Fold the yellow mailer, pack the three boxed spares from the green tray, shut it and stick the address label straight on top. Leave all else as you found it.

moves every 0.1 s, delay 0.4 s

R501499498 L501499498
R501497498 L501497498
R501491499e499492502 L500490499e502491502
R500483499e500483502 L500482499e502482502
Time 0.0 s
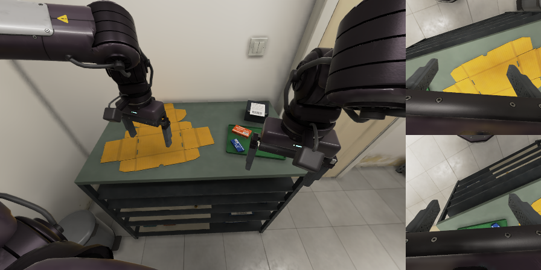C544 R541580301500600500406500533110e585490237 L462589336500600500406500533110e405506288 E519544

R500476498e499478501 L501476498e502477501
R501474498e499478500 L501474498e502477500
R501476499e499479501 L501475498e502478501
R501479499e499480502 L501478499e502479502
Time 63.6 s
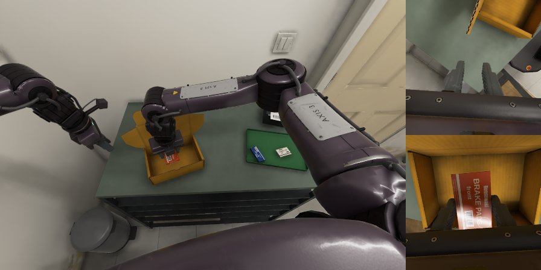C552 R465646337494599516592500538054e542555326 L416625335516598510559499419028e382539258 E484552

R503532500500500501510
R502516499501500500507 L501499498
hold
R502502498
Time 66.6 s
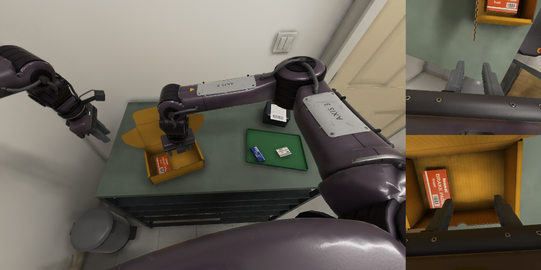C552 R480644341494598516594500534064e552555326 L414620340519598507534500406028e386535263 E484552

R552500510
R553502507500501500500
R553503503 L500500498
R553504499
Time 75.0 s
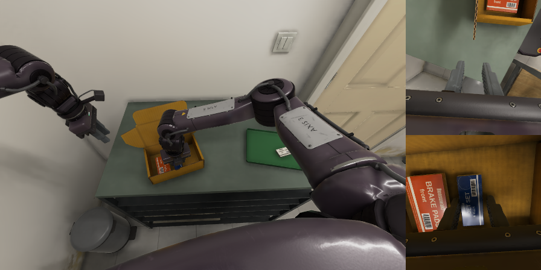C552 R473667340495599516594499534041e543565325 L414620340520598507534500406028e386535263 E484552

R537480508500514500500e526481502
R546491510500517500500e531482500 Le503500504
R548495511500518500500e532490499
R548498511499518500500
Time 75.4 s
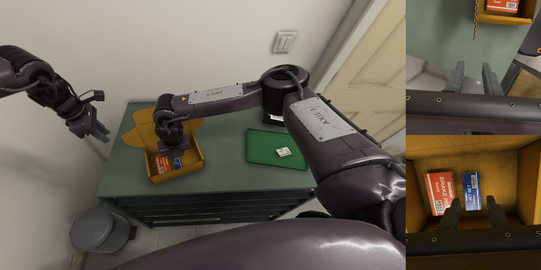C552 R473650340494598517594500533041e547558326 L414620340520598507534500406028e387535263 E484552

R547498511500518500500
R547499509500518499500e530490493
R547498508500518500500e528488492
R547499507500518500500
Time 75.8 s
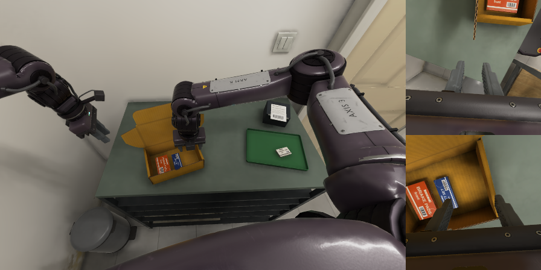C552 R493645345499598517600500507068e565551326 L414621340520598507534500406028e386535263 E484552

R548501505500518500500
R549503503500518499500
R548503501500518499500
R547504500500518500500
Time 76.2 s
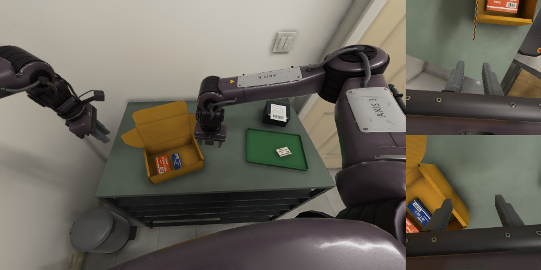C552 R511643349503598517598500482068e576548323 L414620340519598507534500406028e386535263 E484552

R547504499500518500500
R548504500500518500500e525501482
R548504500500518500500
R547503500500518500500
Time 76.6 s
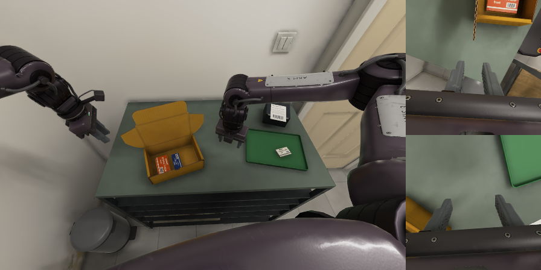C552 R534645351508598515588500453068e594550315 L414620340519598507534500406028e386535263 E484552

R547503499500518499500
R547504499501518499500
R547504500501518500500
R547503500500518500500
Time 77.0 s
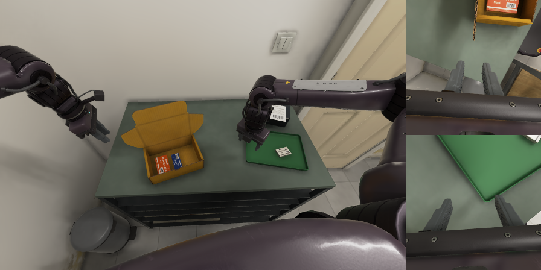C552 R553647351511599513574500433068e603550308 L414620340519598507534500406028e386535263 E484552

R546503499500518500500
R541503499500516499500
R534503499500513499500
R519501499500508500500
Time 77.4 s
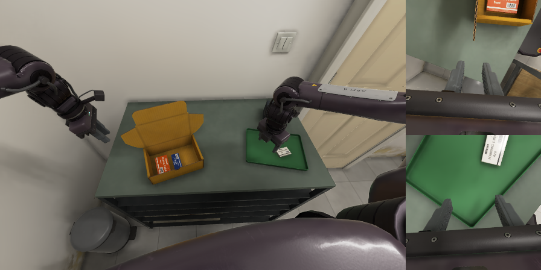C552 R576649351515599509550500413068e614553295 L414620340519598507534500406028e386535263 E484552

R506499499
hold
hold
hold
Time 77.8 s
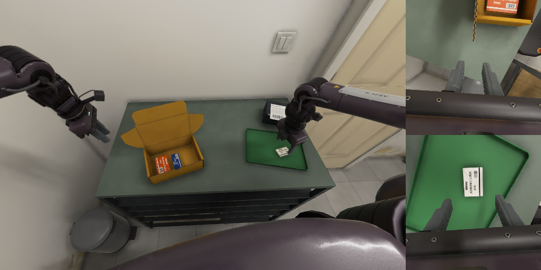C552 R591651352517598505531500405068e617553291 L414620340519598507534500406028e386535263 E484552

hold
R498499498
R497499498
hold
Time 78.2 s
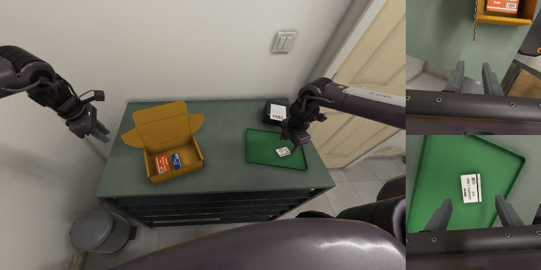C552 R593651352517598505529500404068e618554290 L414620340519598507534500406028e386535263 E484552

hold
hold
R502510500500500500489
R505521502e494502511
R506529502500501500500e491502514
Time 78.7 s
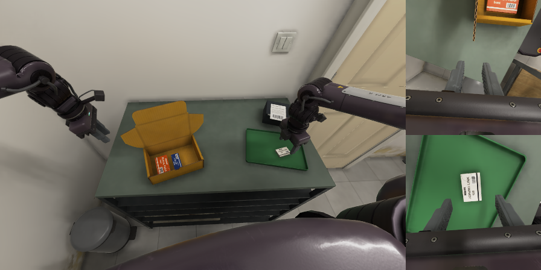C552 R593651351517598505529500404068e618554290 L414620340519598507534500406028e386535263 E484552

R504530503
R502525500
R500517499
R499508498
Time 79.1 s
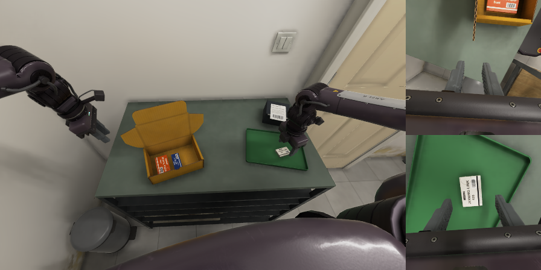C552 R594659353517599504528500404058e616554294 L414620340519598507534500406028e386535263 E484552

hold
R499499499
R499499499500500500480
R500499499
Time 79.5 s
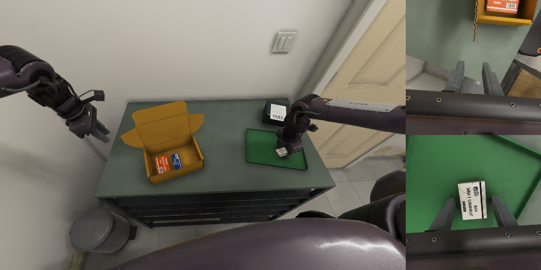C552 R595667353517599504528500404057e614556296 L414620340519598507534500406028e386535263 E484552

hold
hold
hold
hold
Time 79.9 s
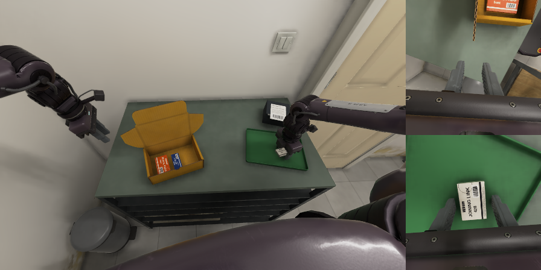C552 R595667353517599504528500404057e614556296 L414620340519598507534500406028e386535263 E484552

hold
R499499499501500500496
hold
hold
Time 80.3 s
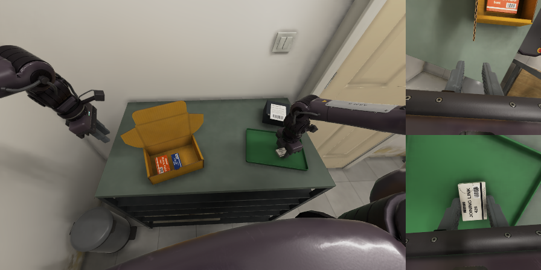C552 R595667353516599504528500404039e614556296 L414620340519598507534500406028e386535263 E484552

hold
R499481499500496499500
R497464499500491499500
R486458498500487500500
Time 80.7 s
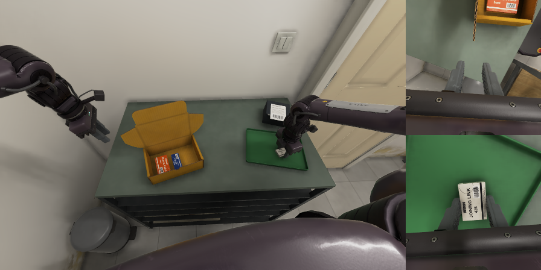C552 R595667353516599505528500404039e614556296 L414620340519598507534500406028e386535263 E484552

R475462497499484500500
R463474498500482500500
R454487498500481500500
R450494498500481500500e482494525
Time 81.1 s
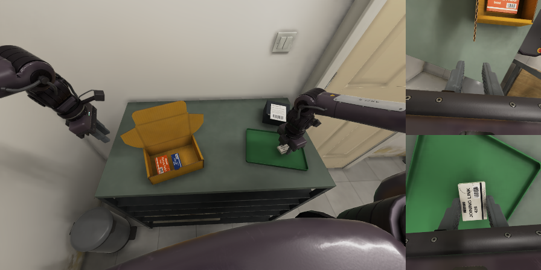C552 R592656353516598507539500408039e617554291 L414620340519598507534500406028e386535263 E484552

R449496497500481500500
R449495496500481500500
R450495495500481500500
R450495496500481500500
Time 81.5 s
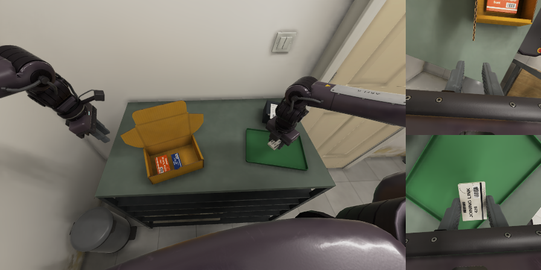C552 R574648352514598511564500423039e613551297 L414620340519598507534500406028e386535263 E484552

R450496497500481500500
R449496497500481501500e468494525
R449495497500482501500e467495523
R450495497500482500500e465498522
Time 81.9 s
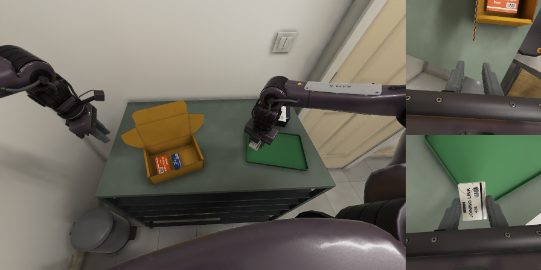C552 R555647351511598514581500441039e607550304 L414620340519598507534500406028e386535263 E484552

R450495496500481500500e464499520
R451495495500481501500e464497517
R452497494500481500500
R453498494500481500500
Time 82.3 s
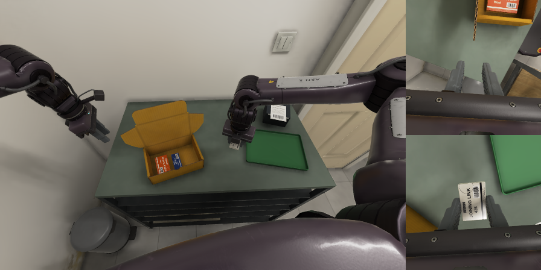C552 R533645350506598516594500467039e594548314 L414620340519598507534500406028e386534263 E484552

R454499494500481501500
R455500493500481501500
R456502492500482500500
R460509491500483500500
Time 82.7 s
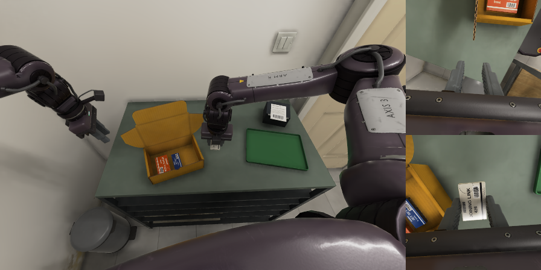C552 R509644348501599517600499499039e575547323 L414620340519598507534500406028e386535263 E484552

R466520492500485501500
R481535496500491501500e477517502
R495546498
R502543500
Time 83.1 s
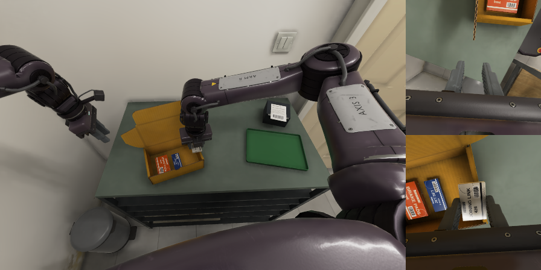C552 R491645346497599517597499524039e563548326 L414620340519598507534500406028e386535263 E484552

R503532500501501500510
R502516499501501500507
R501504498
hold
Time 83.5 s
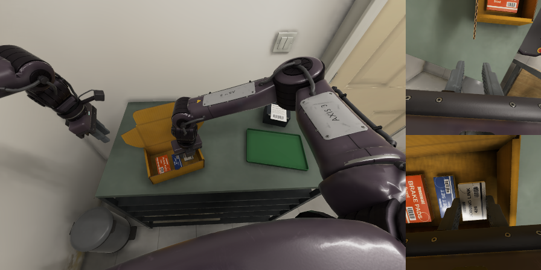C552 R484661344495599515594500535039e553555327 L414620340520598507534500406028e387535263 E484552

hold
hold
hold
hold
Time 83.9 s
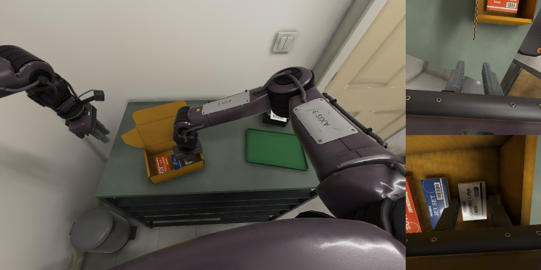C552 R484668344495599516594499534046e551560326 L414620340520598507534500406028e387535263 E484552

hold
hold
R503500500
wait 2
R501499499
hold
R501496499
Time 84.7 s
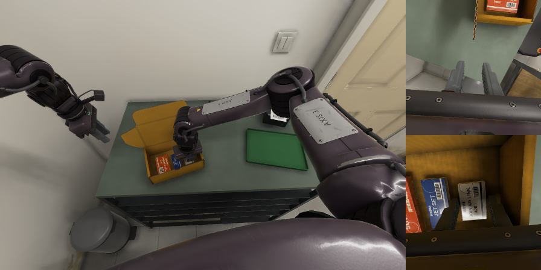C552 R485668345495599516594499534046e552560326 L414620340520598507534500406028e387535263 E484552

R501481499
R502464498
R503453498500499500500
R507450500500497500482e512472500
R518461505499491500500e521475498
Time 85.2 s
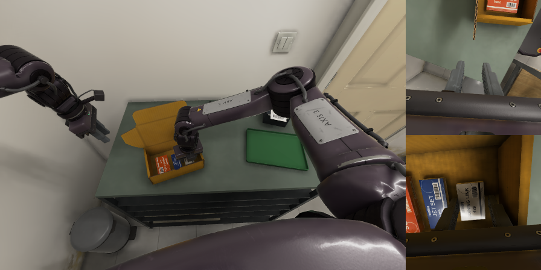C552 R485667345495599516594499534046e552560326 L414620340520598507534500406028e387535263 E484552

R530476510499485500500e530483496
R538486512499482499500e536487493
R538487513499481499500
R536490512499481499500
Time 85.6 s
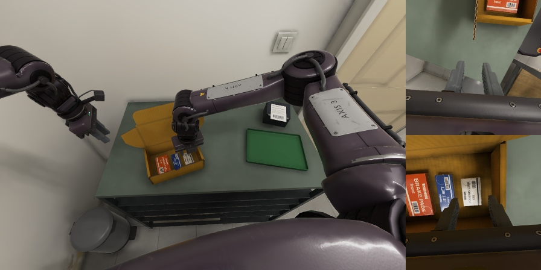C552 R486648345494598516593500537046e560548326 L414621340520598507534500406028e387535263 E484552

R532489512499481500500
R526490512499481501500
R520490513500481502500
R514491513501481503500
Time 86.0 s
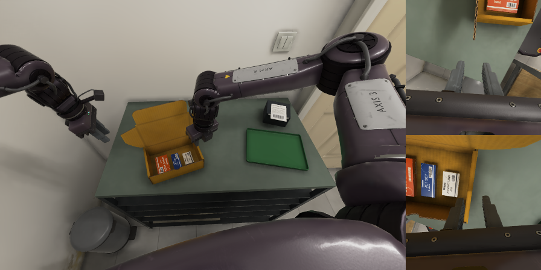C552 R502639350491599513579499561028e576541322 L414620340519598507534500406028e386534263 E484552

R509491512501481504500
R506491512501482504500
R504491512501482504500
R501491512501482505500
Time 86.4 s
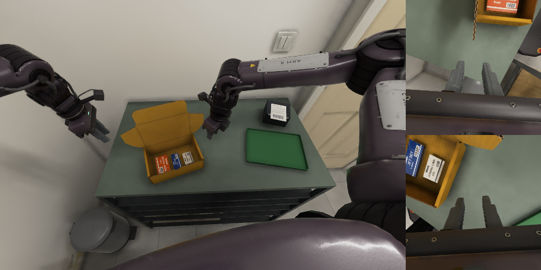C552 R512635356486599509558501581028e585539318 L414620340519598507534500406028e386534263 E484552

R499491512501482505500
R497491512501482506500
R496491511501482506500
R496491511501482506500e488495505
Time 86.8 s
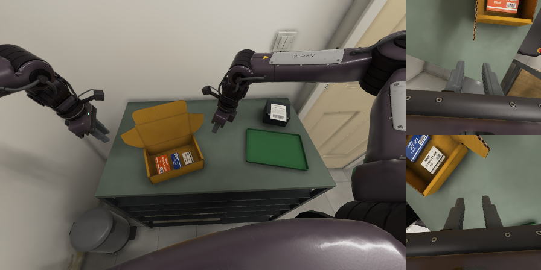C552 R514632362477597505533503594028e588539317 L414620340519598507534500406028e386534263 E484552

R495491511501482506500
R495491510501482506500
R494491510501482506500
R494491511501482506500
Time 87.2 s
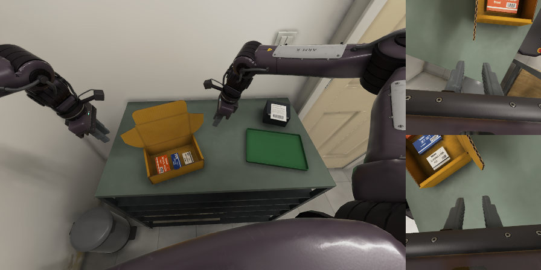C552 R513628368468595498506504600028e585537318 L414620340519598507534500406028e386534263 E484552

R495492510501483506500
R497495505501490504500
R500497501500497501500
hold
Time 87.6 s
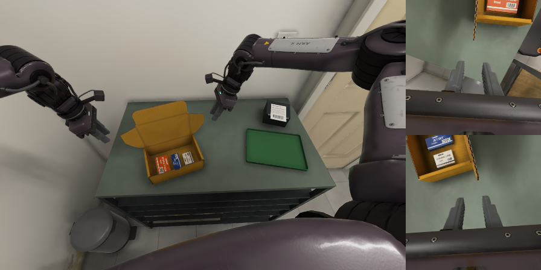C552 R510625373461592490478502598028e579536320 L414620340519598507534500406028e386535263 E484552

R501499498
hold
hold
R499500498
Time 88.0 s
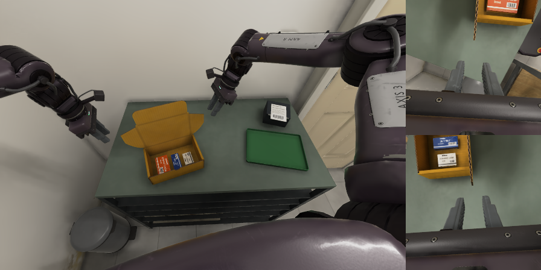C552 R509623375459590485466500594028e577536321 L414620340519598507534500406028e386535262 E484552

R499501498
hold
hold
hold
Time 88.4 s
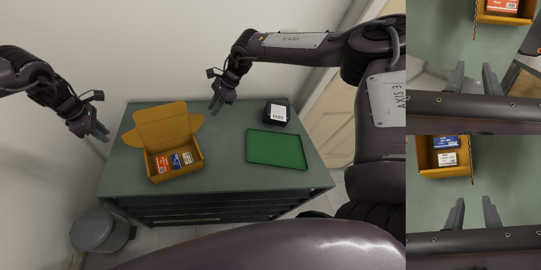C552 R509623375459590485466500594028e576536321 L414620340519598507534500406028e386535263 E484552

R490507494 L514508503
R481516491 L527517508
R479519491 L530520509
R482515493 L525517508
R490508494 L515509504
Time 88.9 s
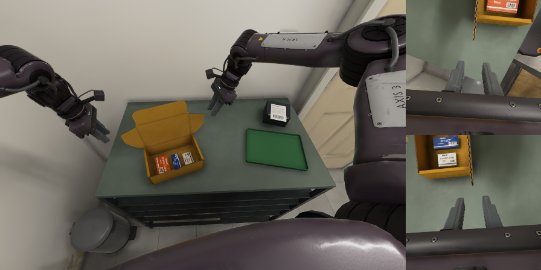C552 R509624375459590485466500594028e576537321 L415621340519598507535500406028e387535264 E484552

R497501496
hold
R500498498500500500472 L500499498501500500472
hold
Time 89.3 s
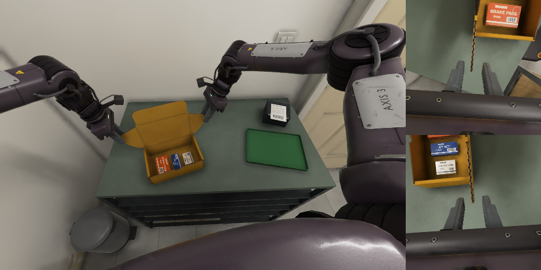C552 R501631372459590485466501594028e573540323 L425628344519598507534500406028e391538269 E484552

hold
hold
L500499498
hold
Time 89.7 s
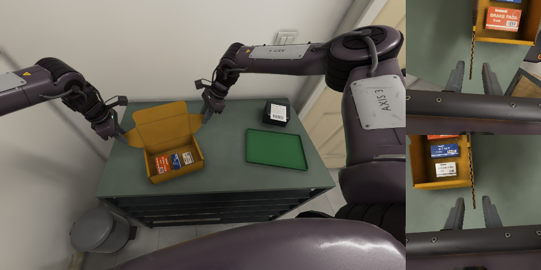C552 R500631372459590485466501594028e572540323 L427629344519598508534501406028e391539270 E484552

hold
L500499499500500500500
R501499499500501500500 L500499498500498500500
R502499496500508500500 L501499496499492500500
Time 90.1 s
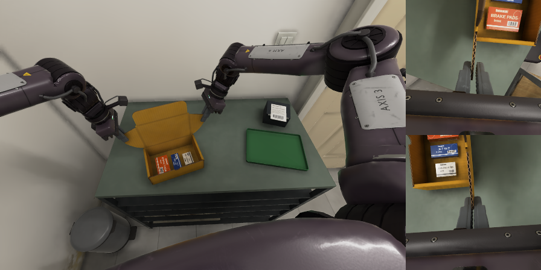C552 R500631371459590485466501594002e572540323 L427629344519598508534500406003e391539270 E484552

R503499492499516499500 L502499493499485500500
R503499490499519499500 L504499492498481500500
R502499490498519499500 L504498492498480499500
R500499491498519499500 L504498493498480500500
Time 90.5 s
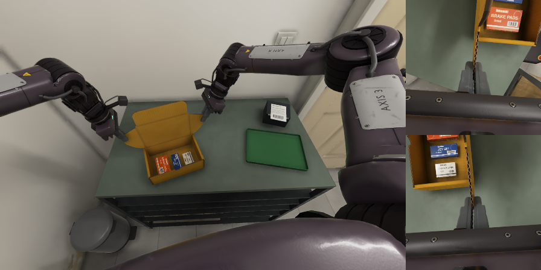C552 R500631371459590487471501596002e574541322 L427629344519598508539500408002e391539269 E484552

R500499491498520499500 L505499494498480500500
R499499491499520499500 L506499494498481500500e501502502
R499498490499519499500 L506498494498481500500e502499502
R498499490499519499500 L507498494499480500500
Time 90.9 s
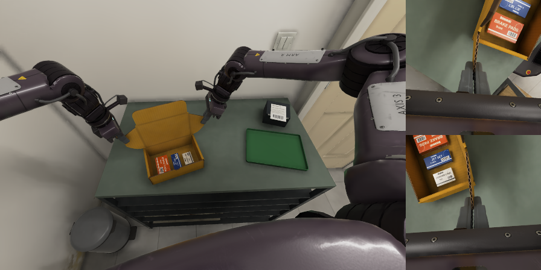C552 R500631368458590497499503600002e582543320 L428629341517598511564497423002e388541267 E484552

R497499490500519499500 L507499494499480501500
R497499490500520499500 L508499495500481501500
R496499490500520499500 L508499495500481501500
R496499491500519499500e494498503 L508498496499481501500
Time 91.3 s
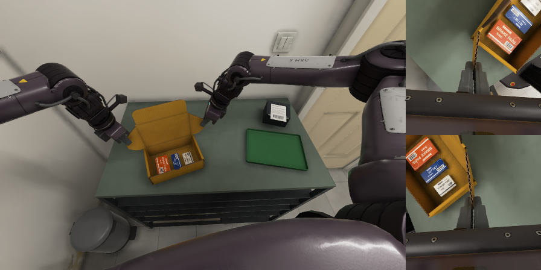C552 R500631365459591506525504597002e586544318 L431628340514598512581496442002e388541267 E484552

R495499491500519499500 L508499496499481501500
R494499491501519499500 L508499497500480501500
R494500491502519499500 L508500497501480501500
R494500492502519500500 L509499497501481501500
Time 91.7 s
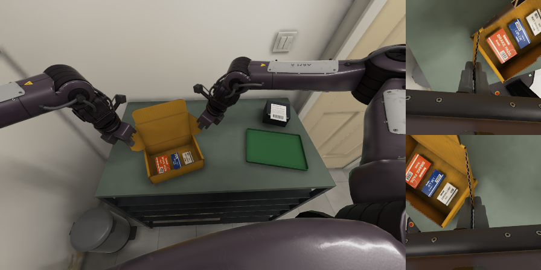C552 R498631361465592520555503583002e588545318 L435628338507599515596497472002e388542268 E484552

R494500492502519500500 L509499497501481501500
R493500492502519500500 L509500498502480501500e511493510
R493501493502520500500 L509500498502480501500e513490511
R493500494502520500500 L509499499502481501500e514494512
